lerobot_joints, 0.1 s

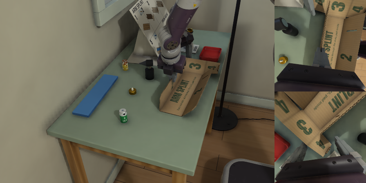R joints -2 65 -9 95 4 33 35, 500 -166 40, -7 4 -100, 59 80 -1, 94. L joints -11 49 14 91 49 30 52, 486 22 67, 2 -38 -92, -100 8 -6, 2. Torso joints 713. Base. Camera 282 863 620, 32 -75 -58, -93 -35 -6
{"right_j1.pos": -1.8, "right_j2.pos": 64.9, "right_j3.pos": -8.7, "right_j4.pos": 94.9, "right_j5.pos": 4.4, "right_j6.pos": 33.2, "right_j7.pos": 34.5, "right_grip.pos": 100, "left_j1.pos": -10.8, "left_j2.pos": 49.2, "left_j3.pos": 13.9, "left_j4.pos": 90.7, "left_j5.pos": 49.1, "left_j6.pos": 29.7, "left_j7.pos": 51.7, "left_grip.pos": 2, "t1.pos": 712.6, "forward.pos": 0.0, "left.pos": 0.0, "turn_left.pos": 0.0}

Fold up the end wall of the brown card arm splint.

{"right_j1.pos": 0.0, "right_j2.pos": 65.0, "right_j3.pos": -9.5, "right_j4.pos": 91.8, "right_j5.pos": 11.3, "right_j6.pos": 38.6, "right_j7.pos": 44.6, "right_grip.pos": 100, "left_j1.pos": -11.2, "left_j2.pos": 50.1, "left_j3.pos": 14.4, "left_j4.pos": 90.1, "left_j5.pos": 50.4, "left_j6.pos": 28.6, "left_j7.pos": 51.2, "left_grip.pos": 0, "t1.pos": 711.7, "forward.pos": 0.0, "left.pos": 0.1, "turn_left.pos": 0.0}
